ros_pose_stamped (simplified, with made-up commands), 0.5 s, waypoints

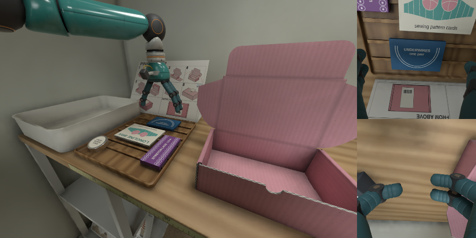R 391 -311 164, 24 5 -97, -17 98 1, 36, tips 0 -27 129, 12 26 131, -12 26 131. L 559 278 103, 3 -1 -100, 0 100 -1, 126, tips 0 80 143, 12 -78 145, -12 -79 144. Base. Head 24 24. Camera 192 38 239, 84 37 -41, 41 -91 0
right_pose: {position: {x: 0.3907, y: -0.3108, z: 0.1643}, orientation: {x: -0.086, y: 0.988, z: 0.015, w: 0.125}}
right_gripper: {position: 0.0357}
right_thumb: {thumb_x: 0.0000, thumb_y: -0.0270, thumb_z: 0.1293}
right_index: {index_x: 0.0115, index_y: 0.0257, index_z: 0.1306}
right_middle: {middle_x: -0.0115, middle_y: 0.0258, middle_z: 0.1308}
left_pose: {position: {x: 0.5585, y: 0.2776, z: 0.1034}, orientation: {x: 0.000, y: 1.000, z: -0.003, w: 0.013}}
left_gripper: {position: 0.1261}
left_thumb: {thumb_x: 0.0000, thumb_y: 0.0796, thumb_z: 0.1433}
left_index: {index_x: 0.0115, index_y: -0.0782, index_z: 0.1445}
left_middle: {middle_x: -0.0115, middle_y: -0.0788, middle_z: 0.1437}
base: {forward: 0.0000, left: 0.0000, turn_left: 0.000}
head: {pan: 0.419, tilt: 0.418}

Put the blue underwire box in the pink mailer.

right_pose: {position: {x: 0.3905, y: -0.3105, z: 0.1640}, orientation: {x: -0.086, y: 0.988, z: 0.014, w: 0.127}}
right_gripper: {position: 0.0359}
right_thumb: {thumb_x: 0.0000, thumb_y: -0.0272, thumb_z: 0.1293}
right_index: {index_x: 0.0115, index_y: 0.0249, index_z: 0.1301}
right_middle: {middle_x: -0.0115, middle_y: 0.0248, middle_z: 0.1307}
left_pose: {position: {x: 0.5649, y: 0.2806, z: 0.1038}, orientation: {x: 0.000, y: 1.000, z: 0.000, w: 0.018}}
left_thumb: {thumb_x: 0.0000, thumb_y: 0.0790, thumb_z: 0.1438}
left_index: {index_x: 0.0115, index_y: -0.0774, index_z: 0.1450}
left_middle: {middle_x: -0.0115, middle_y: -0.0770, middle_z: 0.1444}
base: {forward: -0.0002, left: -0.0002, turn_left: 0.000}
head: {pan: 0.417, tilt: 0.418}
